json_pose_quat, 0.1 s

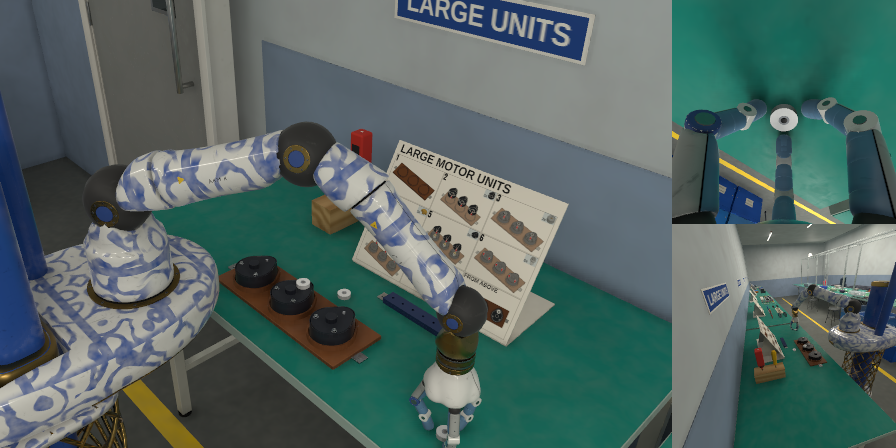R 323 -511 15, 0 0 -100, 28 -96 0, 41, tips 0 -29 147, 24 14 146, -25 14 147. Base. Camera -342 -933 871, 60 62 -51, 72 -69 1
{"arm": {"position": [0.323, -0.511, 0.015], "rotation": [0.002, -0.990, -0.143, 0.000], "gripper": 0.041, "thumb": [0.000, -0.029, 0.147], "index": [0.024, 0.014, 0.146], "middle": [-0.025, 0.014, 0.147]}, "base": [0.000, 0.000, 0.000]}

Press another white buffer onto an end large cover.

{"arm": {"position": [0.323, -0.511, 0.014], "gripper": 0.033, "thumb": [0.000, -0.024, 0.147], "index": [0.020, 0.012, 0.146], "middle": [-0.021, 0.012, 0.147]}}
